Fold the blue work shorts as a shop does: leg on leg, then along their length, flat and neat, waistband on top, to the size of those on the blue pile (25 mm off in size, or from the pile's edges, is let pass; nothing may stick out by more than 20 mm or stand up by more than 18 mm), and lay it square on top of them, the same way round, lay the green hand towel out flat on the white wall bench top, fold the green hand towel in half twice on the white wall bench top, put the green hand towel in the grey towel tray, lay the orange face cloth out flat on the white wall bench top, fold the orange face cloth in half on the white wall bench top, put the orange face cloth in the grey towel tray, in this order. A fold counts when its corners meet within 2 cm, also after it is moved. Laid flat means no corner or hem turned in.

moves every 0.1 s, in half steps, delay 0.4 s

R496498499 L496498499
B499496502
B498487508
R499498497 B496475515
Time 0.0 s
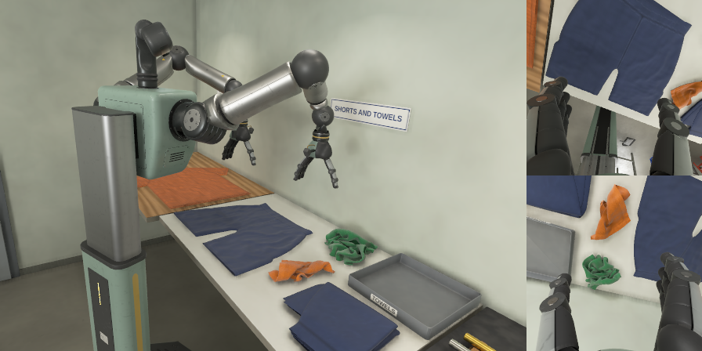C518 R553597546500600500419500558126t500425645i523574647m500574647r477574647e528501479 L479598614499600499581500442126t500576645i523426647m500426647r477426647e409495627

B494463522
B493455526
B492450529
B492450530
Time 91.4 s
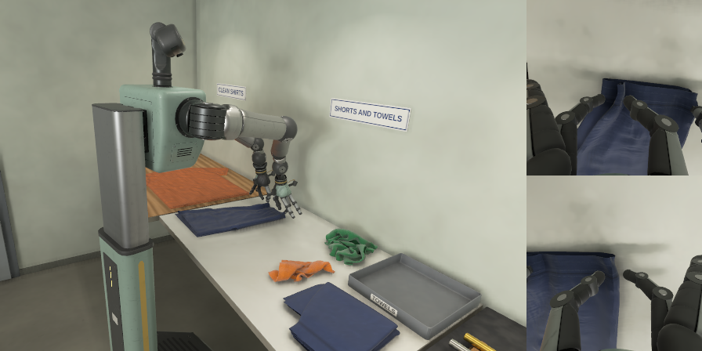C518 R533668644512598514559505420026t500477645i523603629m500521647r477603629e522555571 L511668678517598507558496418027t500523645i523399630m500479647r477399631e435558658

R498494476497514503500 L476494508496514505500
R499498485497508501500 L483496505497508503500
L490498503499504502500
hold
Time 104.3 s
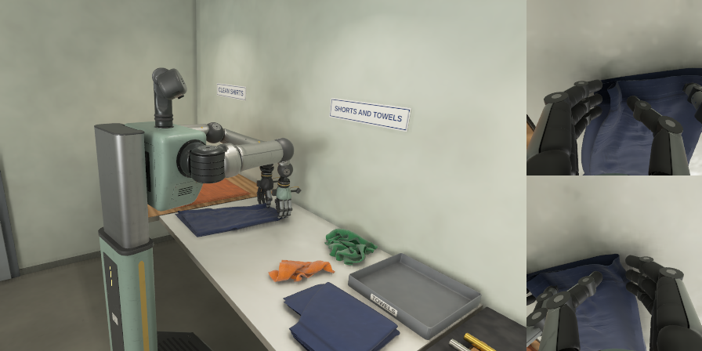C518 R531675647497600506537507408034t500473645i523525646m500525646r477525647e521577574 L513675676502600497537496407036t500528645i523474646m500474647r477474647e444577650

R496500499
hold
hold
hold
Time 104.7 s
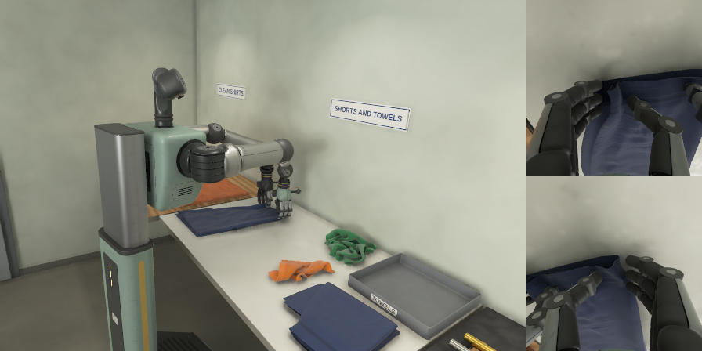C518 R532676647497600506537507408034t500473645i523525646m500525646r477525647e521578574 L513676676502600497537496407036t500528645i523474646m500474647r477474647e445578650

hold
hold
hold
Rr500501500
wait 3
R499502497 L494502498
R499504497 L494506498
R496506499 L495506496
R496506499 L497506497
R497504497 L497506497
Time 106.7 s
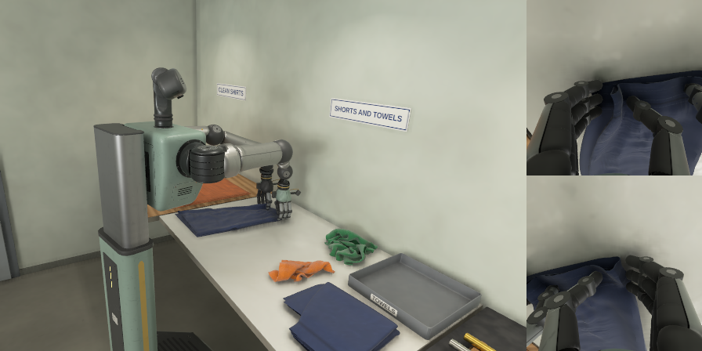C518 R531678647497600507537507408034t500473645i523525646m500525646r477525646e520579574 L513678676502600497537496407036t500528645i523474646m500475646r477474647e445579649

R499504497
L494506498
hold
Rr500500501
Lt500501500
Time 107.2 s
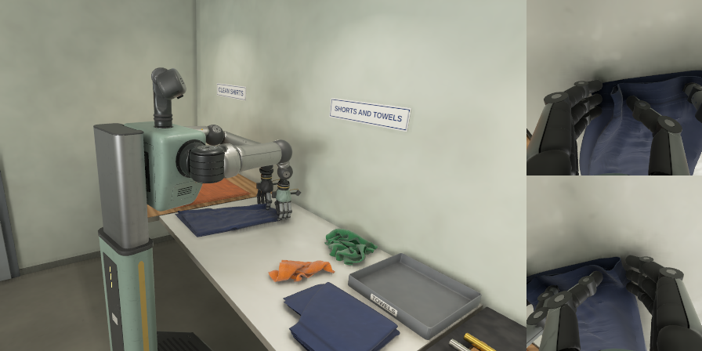C518 R531678647497600506537507408034t500473645i523525646m500525646r477525646e520579575 L513678675502600497537496407036t500527645i523474646m500474646r477474646e445580649

Lm500499501
Rr500501501
L494508498t500499500
L495508496498500499500t500496500i500502500m500502500r500502500
Rr500501501 L496508494496500499500t500490498i500505499m500504499r500505499
L496508494496500501500t500485495i500508498m500508498r500508498
L496508494496500501500t500480492i500511497m500511497r500511497
L498506495t500484494m500509498r500509498
R499506497t500501499 L495506496t500488496i500506499m500507499r500507499
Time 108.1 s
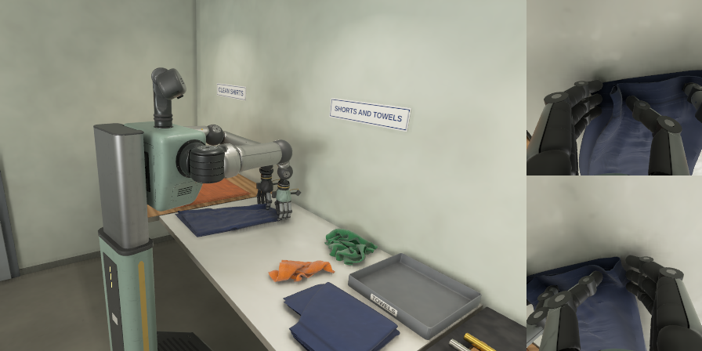C518 R531678647497600506537507408034t500473645i523525646m500525646r477525646e520579575 L513678675503600496537495407034t500526645i523475646m500475646r477475646e445579649

L495506496t500492498i500504500
Lr500503500
L495506496t500494499
Rt500503499 L497508497t500493498i500503500m500503500r500503500
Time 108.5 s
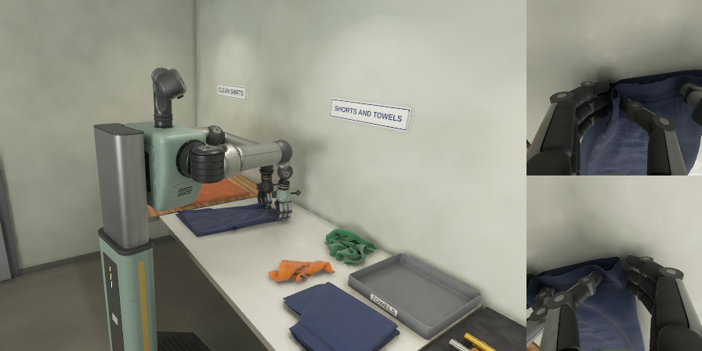C518 R531678648497600507537507408035t500472646i523525646m500525646r477525647e520579575 L513679674503600493537493407011t500513640i523485644m500485644r477485644e445580649

L497508497
Rr500502501 L496508494t500490496i500505499m500505499r500505499
Rt500502500 L496508494
L496508494t500487494i500506498m500508498r500508498
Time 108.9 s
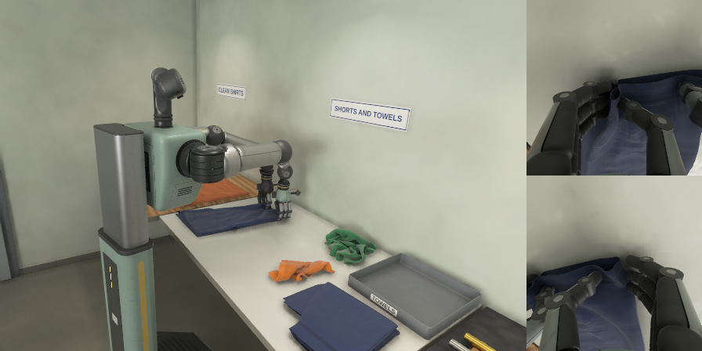C518 R531678648497600506537507408035t500472645i523525646m500525646r477525647e520579575 L513679674503600494537493407008t500511641i523487644m500486644r477486644e445580649

L496508494
L496508494t500486494i500506498m500510498r500508498
L498508495t500486493i500506498r500507498
Rt500502500 Lt500486493m500511497r500508497
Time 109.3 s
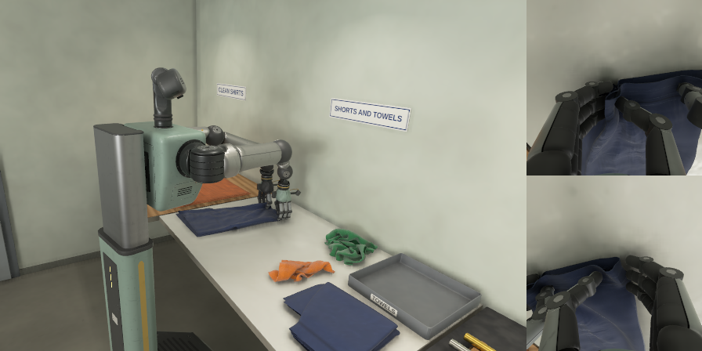C518 R531678648497600506537507408034t500473644i523525646m500525646r477525647e519579575 L514679673503600494537493407006t500509641i523489644m500486644r477487644e445580649

L495508496t500485493i500505498m500512497
L495508496
Lr500508497
Lt500485492i500504499
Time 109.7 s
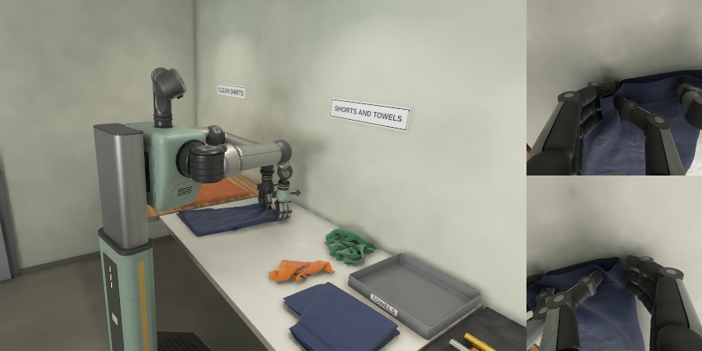C518 R531678648497600506537507408034t500473645i523525646m500525646r477525647e519579575 L514679673503600494537493407004t500508641i523493643m500486645r477490645e445580648

Rr500503501 Lm500513496
Li500504499r500509497
L495508496
Rt500501500
Lt500484492
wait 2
Rr500502501 Li500504498m500514496
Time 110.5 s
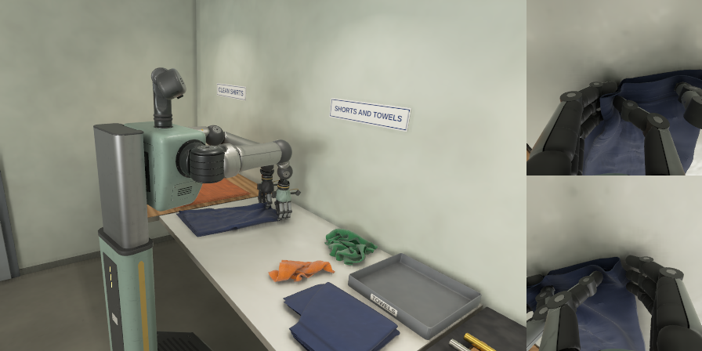C518 R531678648497600506537507408034t500474645i523525646m500525646r477525647e519579575 L514678673503600494537493407004t500507642i523495643m500485645r477490645e445580649

R499506497r500500501 L494508498498500499500i500505498r500509496
R498506499502500501500t500505499i500498500m500498500r500498500 L494506498494500498500
R498508499504500501500t500510497i500495499m500495499r500495499 L494508498491500497500t500484491
R498508499506500500500t500515495i500492498m500492498r500492498 L496508499491500497500
R498506499t500519493i500490497m500490497r500490498 L494508498491502497500
R497504501t500516494i500492498m500492498 L494508498491502497500
R499504502t500514495i500494499m500493499r500493499 L494506498491500497500
R500506500t500511497 L494508500492500499500t500483491r500509497
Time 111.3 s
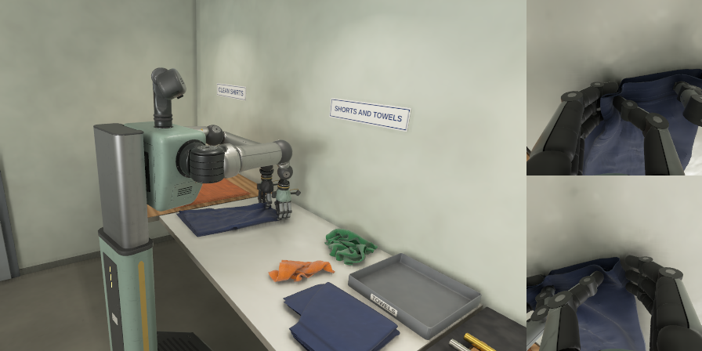C518 R531678648496600508537509408030t500476644i523523646m500524646r477523646e520579574 L514678673504599491537490408004t500507642i523496643m500486646r477491645e444580650

R501506498i500497500m500496500 L494508500494500500500
R501506498t500507498r500497500 Lm500514496
Rt500508497m500496499r500497500
R500506500t500506498 Li500503499
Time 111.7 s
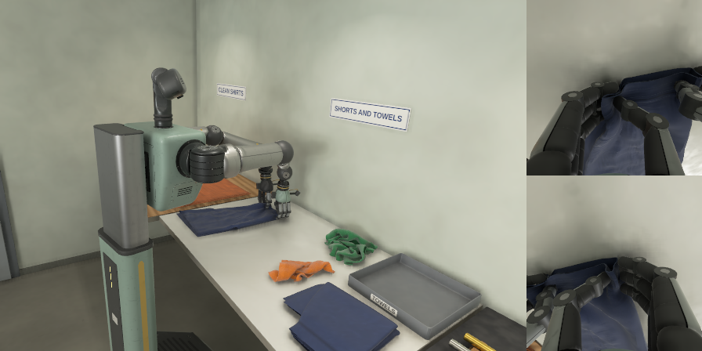C518 R530679649496599510538510408009t500487641i523513644m500515644r477514644e521580574 L514678673507598484536482408004t500507642i523497643m500486646r477491645e443581651

R499508502t500508497i500498500m500495499r500496500 Lr500508496
Lt500482490m500514495
R497506501t500513495i500495499m500492498r500494499 L495510496i500503499
Rm500491498r500493499 Lr500507497
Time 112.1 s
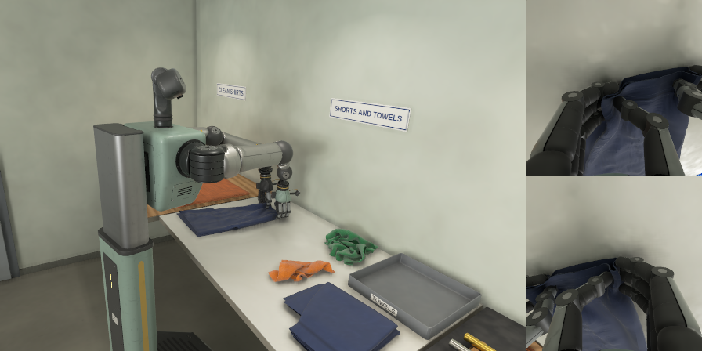C518 R530679649496599510538510408007t500489641i523511644m500514645r477513644e520580574 L514678673507598482536481409003t500507642i523497643m500486646r477493645e443582651

R497508501t500515493i500494498m500489497r500492498
Rr500492498 L494508498
Rt500515492i500495498m500488496r500491497
Ri500496499m500487496
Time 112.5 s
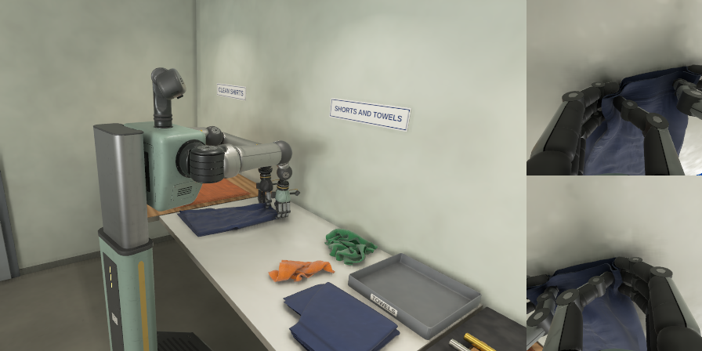C518 R530679650496599509538510408005t500492641i523509644m500514645r477511644e519580575 L514678673507598482536481409003t500507642i523497643m500486646r477494644e443582651

Rt500515492
R501506498
Rt500515492r500492497
hold
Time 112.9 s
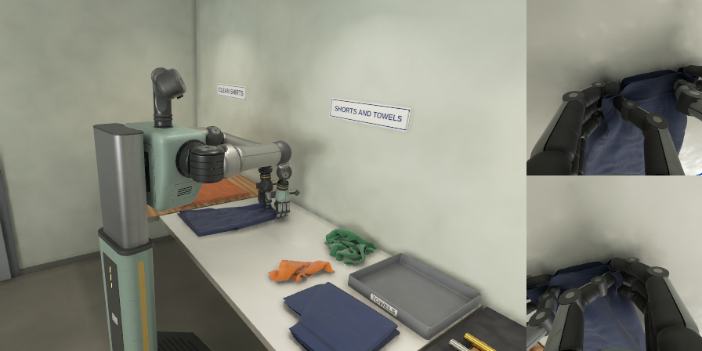C518 R530679650496599509538510408003t500493641i523504642m500514645r477509644e519580575 L514678673507598482536481409003t500507642i523497643m500486646r477494644e443582651

Rt500515492
Rm500486495
R499508497
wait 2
R501504498 L495506496
R499500497 L493502495499498497500
R498492495503500499500i500498500 L492494497m500515495
R498482495503500497500t500515492 L491486497501498498500
R496472494504500495500 L491474495501498496500i500503499r500507497
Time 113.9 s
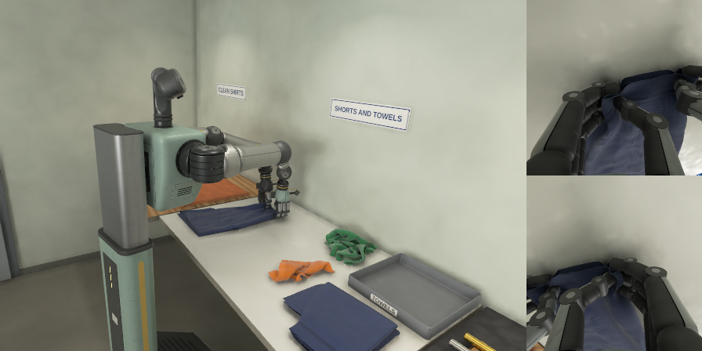C518 R530679650496599510538510408003t500494641i523503642m500514646r477508644e519580575 L514678673507598482536481409003t500507642i523497643m500486646r477494644e443582651

R495464492506498496500t500515492i500498499m500485495r500493498 L489464494502496494500i500503499m500516494r500507497
R491460490506498496500t500515492 L487460495503496492500
R491458490506498494500 L486458493503496492500m500517494r500507497
R489458490507498492500t500516491r500493497 L486456493503496492500
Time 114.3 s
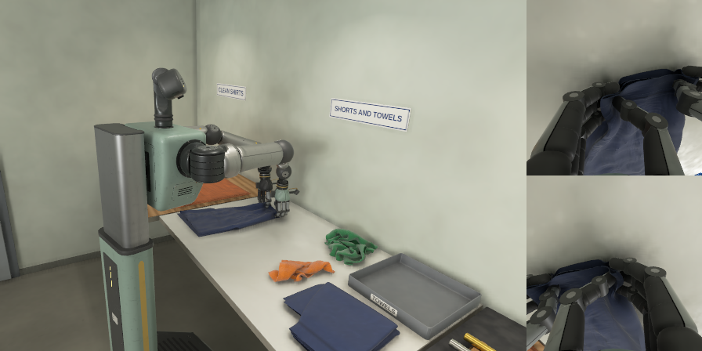C518 R530677650497599511538511408002t500494641i523502642m500514646r477507644e521579573 L514677673509598482537480409003t500506642i523498643m500486647r477494644e440579655

R489456490507496492500m500484494 L484456492503496491500t500483491i500502499r500507497
R486458486507496492500i500499500 L482456491503496491500r500507497
R484460486507496492500 L481458489505496491500m500517493
R482460485505496493500t500516491 L481460487505496491500i500502499m500518493
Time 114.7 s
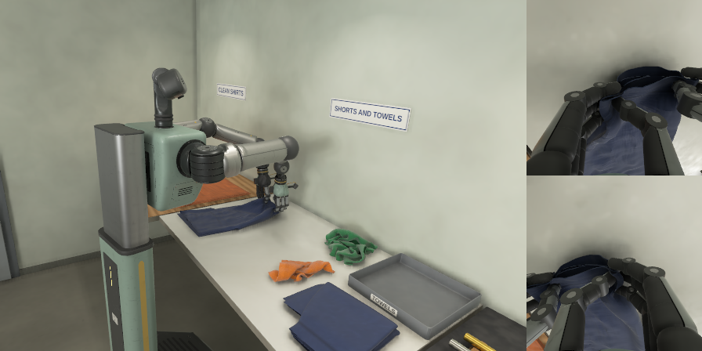C518 R528669649501599515540514409002t500494642i523501642m500514647r477505644e525573568 L512669671514598484538480410002t500505642i523500642m500485647r477495644e432572663

R482460485505496493500i500499500 L479462486503496491500t500483490r500508497
R480464484507496492500 L477462487503496491500
R478466484507496492500 L478466486503496491500i500502499
R478466484505496491500t500517491 L478466486503496491500
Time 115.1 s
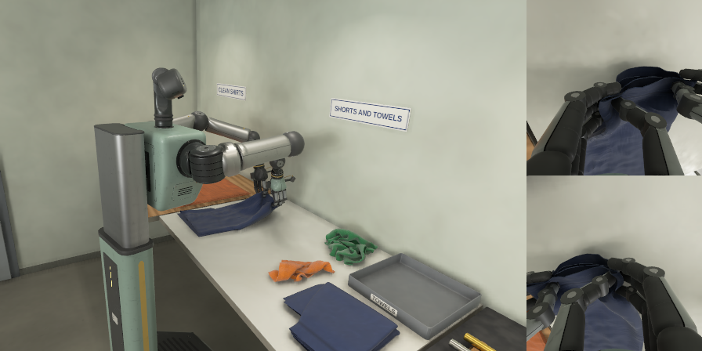C518 R525660647506598521543516411002t500494642i523500642m500514647r477505644e529567562 L509660670522597488539480410002t500505642i523500642m500485648r477495644e422566670

R476466483506498489500 L476468485505496491500
R475468482508498490500i500499499r500493497 L475468482506498489500
R473472480507496492500m500483494 L473470482506498489500
R475474482505496493500 L475474482503498492500
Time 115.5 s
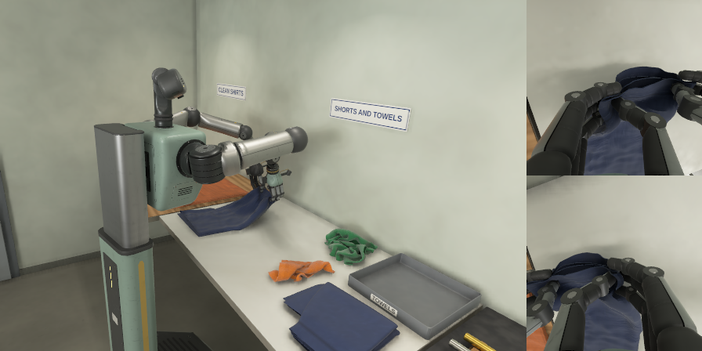C518 R521651644512596526548518414002t500494642i523500642m500514647r477505644e531561557 L504651666530595492540480410002t500504642i523501642m500485648r477496645e410561675

R478478484505498493500i500499500 L476478485503498492500
R482482485505498493500t500517490 L479482488505498493500
R485486488502498494500m500482493 L485488488503498497500
R491490490i500499500 L490492492501498498500
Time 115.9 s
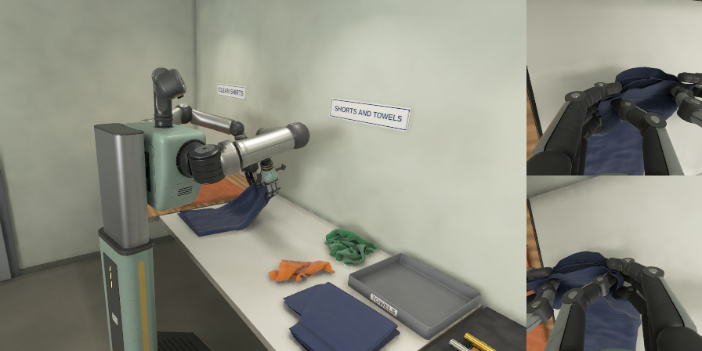C518 R515645641518593532551519416002t500495642i523499641m500515647r477504644e532557554 L499645663537593497540481410002t500504642i523501642m500485648r477496644e401559678

R494494494501500498500 L493494495
Rr500493497
hold
hold
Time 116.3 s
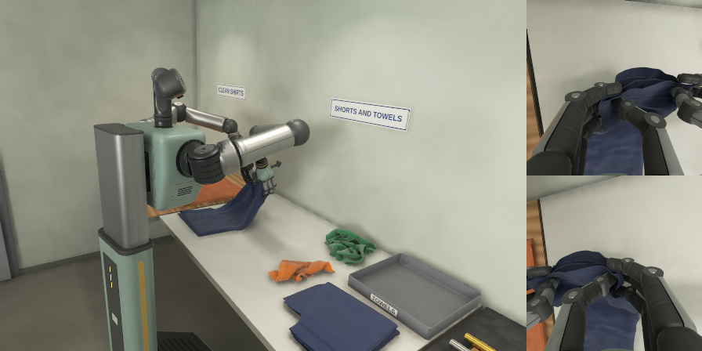C518 R512641638522591534553518417002t500495642i523499642m500514647r477504644e532555554 L496642661541591500541481411002t500504642i523501642m500485648r477496644e396558679

L499498497
hold
B497501500
B488503500
B475505500
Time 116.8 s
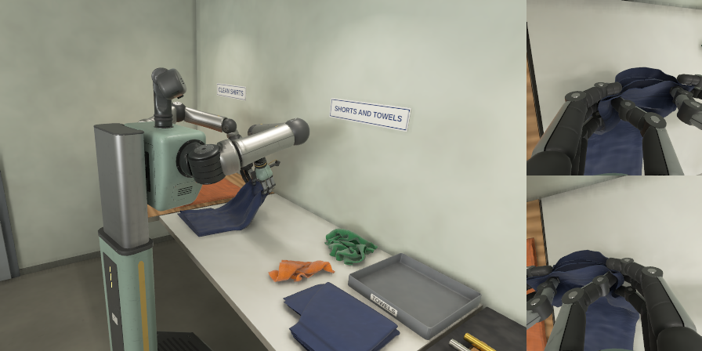C518 R511641638522591534553518417002t500495642i523499642m500514647r477503644e531555554 L495641661541591500541481411002t500504642i523501642m500485648r477496644e396558680

L491494495501500498500 B463507500
B454509500
B446511501
B442512501
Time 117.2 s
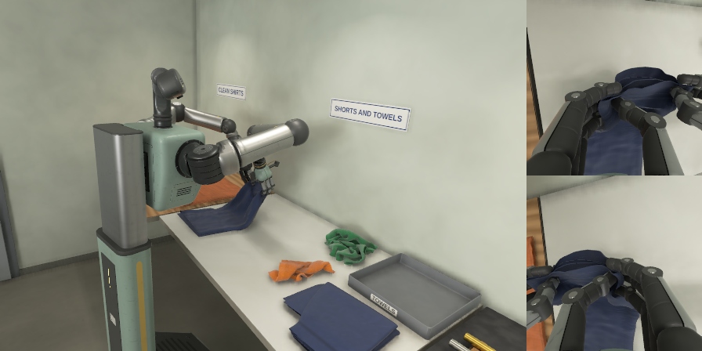C518 R509642637522591534553518417002t500495642i523499642m500514647r477503644e530555553 L493642659541591499541481411002t500504642i523501642m500485648r477496644e394558679

B439512500
B438513500
B439512500
B444511500
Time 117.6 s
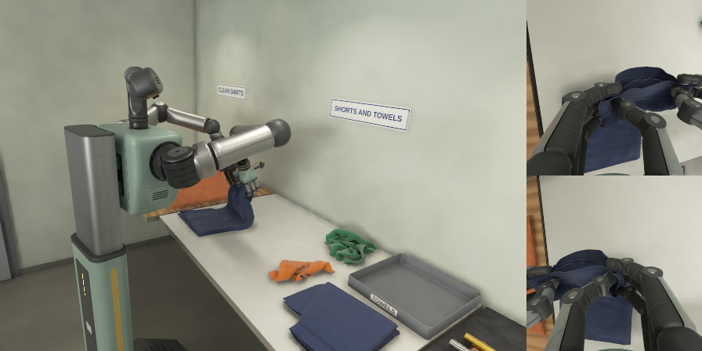C518 R490640624522591535553518417002t500495642i523499642m500514647r477503644e513554542 L473641647542591500541481411002t500504642i523501642m500485648r477496644e376558668

B451510500
B460509501
B469506501
B482503500
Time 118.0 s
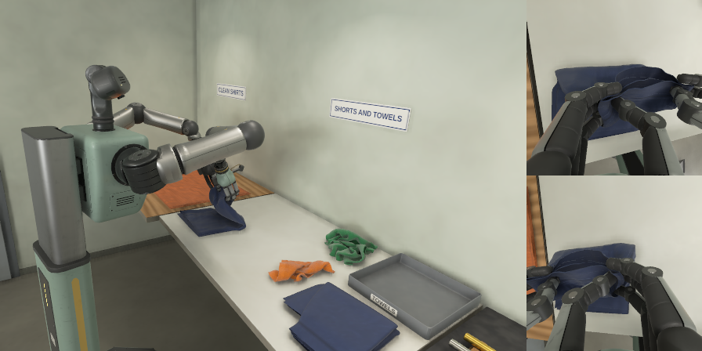C518 R467641609522591534553518417002t500495642i523499642m500514647r477503644e490555527 L451641632542591500541481411002t500504642i523501642m500485648r477496644e354558653

hold
hold
hold
hold
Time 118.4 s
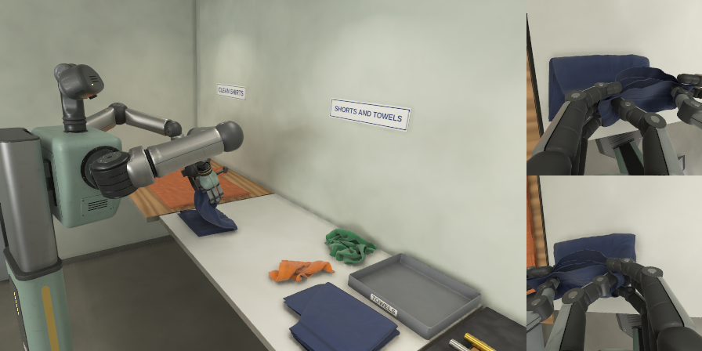C518 R452641600522591534553518417002t500495642i523499642m500514647r477503644e474555517 L436641623542591500541481411002t500504642i523501642m500485648r477496644e338558642

hold
hold
hold
hold
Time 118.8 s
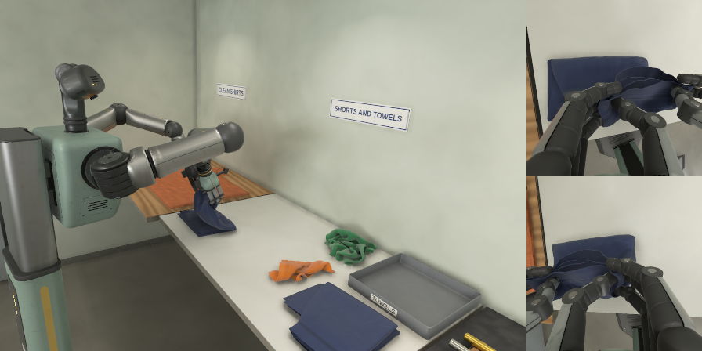C518 R453641600522591534553518417002t500495642i523499642m500514647r477503644e473555516 L437642623541591499541481411002t500504642i523501642m500485648r477496644e337558641

hold
hold
hold
hold
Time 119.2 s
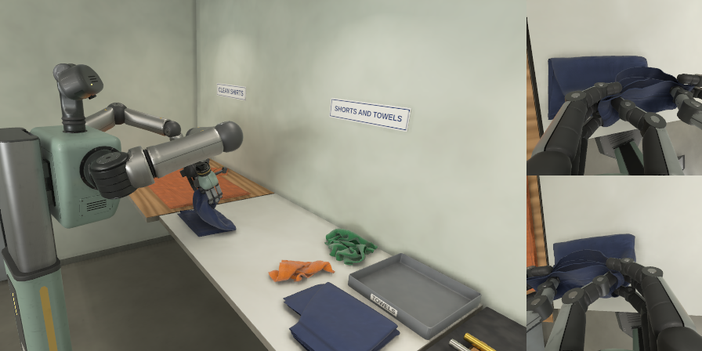C518 R452641600522591535553518417002t500495642i523499642m500514647r477503644e473555516 L436641622542591500541481411002t500504642i523501642m500485648r477496644e337558641

R501494498 L501494498
R502492501 L502492501
R504488501 L504486501
R508482503 L508480503501500498500
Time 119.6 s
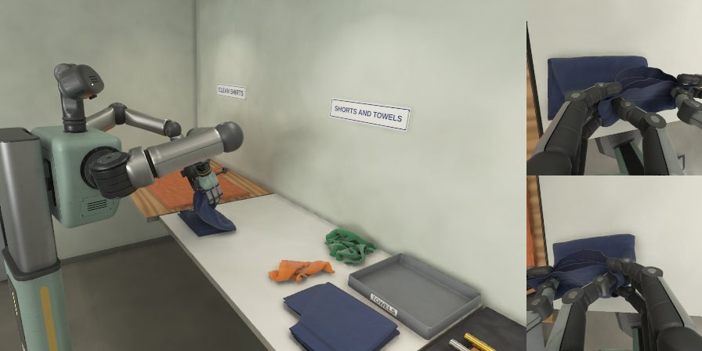C518 R453641600522591534553518417002t500495642i523499642m500514647r477503644e473555516 L436641622541591500541481411002t500504642i523501642m500485648r477496644e337558641

R511474504501500498500 L511474506
R513470505503498499500 L514470507503500499500
R516466508503498499500 L518464509
R520464509 L520464509501498498500
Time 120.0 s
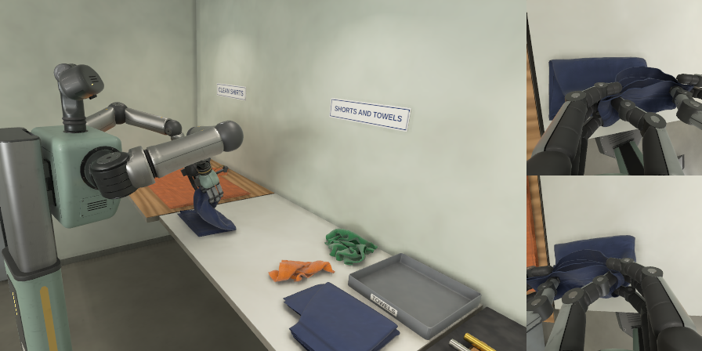C518 R453639601522591534553518417002t500495642i523499642m500515647r477503644e473554516 L437639623542591500541481411002t500504642i523501642m500485648r477496644e337558641

R521466512501500496500 L521466514
R522470514 L522468514503500499500
R522476514501498498500 L524474515503500497500
R525480513503498499500 L524480515
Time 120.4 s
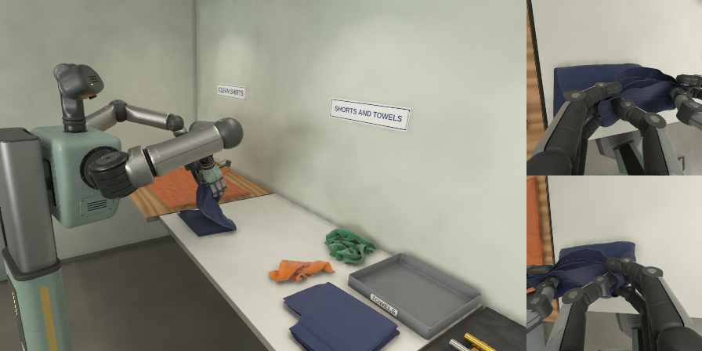C518 R457633603523591536554519418002t500495642i523499642m500515647r477503644e473552514 L441633625543590501541481411002t500504642i523501642m500485648r477496644e339555640

R527488514503500497500 L526486516501498498500
R527494514501500496500 L526492516503498497500
R526498516501500496500 L525498518
R526498516 L527498518501500496500
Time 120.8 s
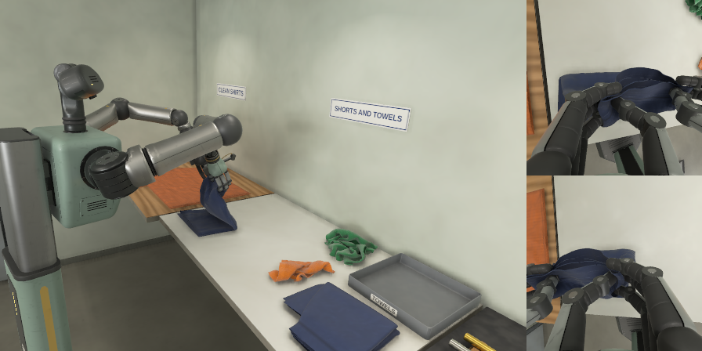C518 R462627606524590536555518419002t500495642i523499642m500515647r477503644e472549514 L447627629544590502541482411002t500504642i523501642m500485648r477496644e341552638

R528498517501500496500 L529498519501500496500
R528498517503500497500 L527498518503500497500
R530498517503500497500 L529498519503500497500
R532498518501500496500 L531498520504500495500
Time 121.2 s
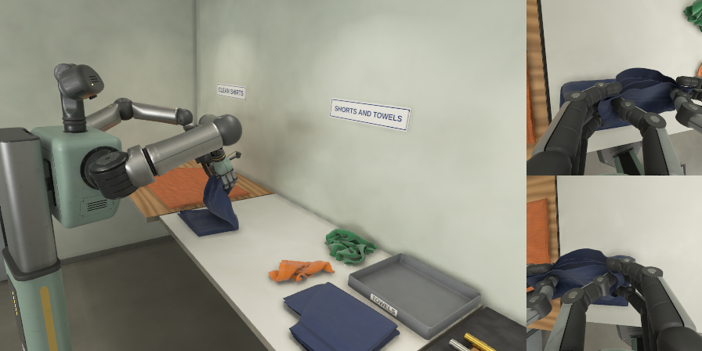C518 R468626610526589538556518419002t500495642i523499642m500515647r477503644e472549515 L453626633545589503541482411002t500504642i523501642m500485648r477496644e346552637

R531500520501500496500 L531498520
R529500519503500497500 L529498521501500496500
R528498517503500497500 L527498518501500496500
R525498513 L524498517
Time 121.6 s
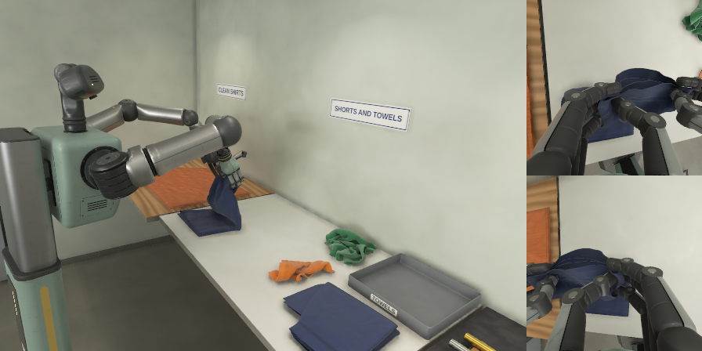C518 R476626615528588539556518419002t500495642i523499642m500514647r477503644e472550516 L460626637548588504541482410002t500504642i523501642m500485648r477496644e351553635

R519498511501500496500 L519498513503498497500
R514498507 L514498509
R509498503 L507498505501500498500
R504498501 L503498503
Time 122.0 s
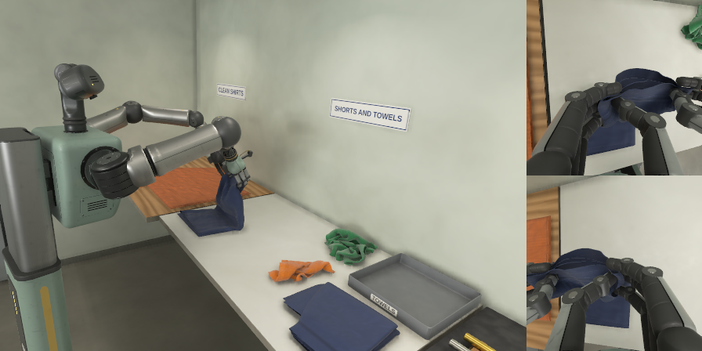C518 R482626619530587540557518420002t500495642i523499642m500514647r477503644e471552518 L467627642549587505540482410002t500504642i523501642m500485648r477496644e356555633

hold
R501498498 L498498499
hold
hold
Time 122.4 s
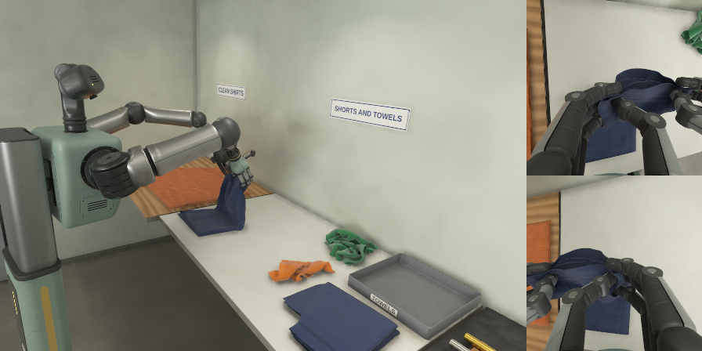C518 R486627622531586540557517420002t500495642i523499642m500514647r477503644e470552520 L470627644551586506540483410002t500504642i523501642m500485648r477496644e359555632

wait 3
R496498494 L497498497
R494498494 L495498496
R492500493501500498500 L489500494501500498500
R489502490 L486500491
